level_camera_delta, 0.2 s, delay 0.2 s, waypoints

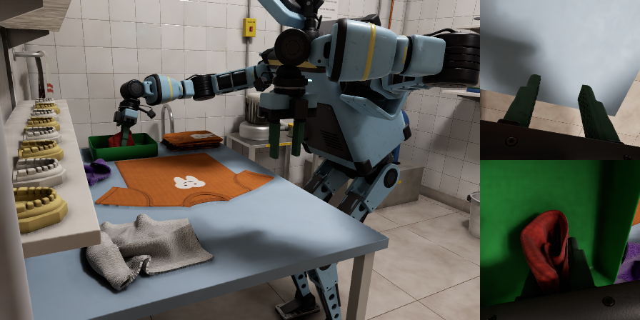R -418 330 1281, -9 89 -44, 51 -34 -79, 17. L 101 195 737, 0 100 0, 89 0 46, 44. Base. Camera 1129, 1 28 96, 100 -3 0

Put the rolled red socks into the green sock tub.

R500506500500500500498 L500500501500500500500 B500500500
